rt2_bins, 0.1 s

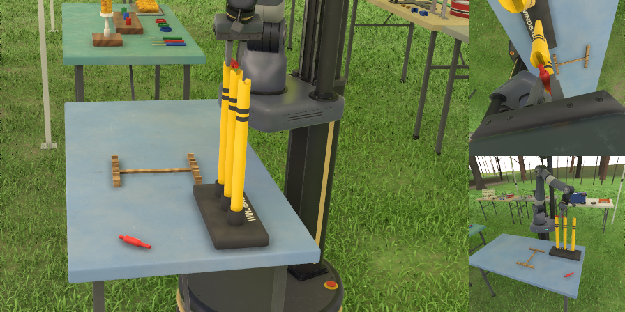R 321 235 428, -10 -28 -96, 95 -32 0, 16. Base. Camera 1207 1600 863, -51 -77 -39, -84 53 6

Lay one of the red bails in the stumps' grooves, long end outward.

0 128 128 125 128 128 128 254 128 128 128
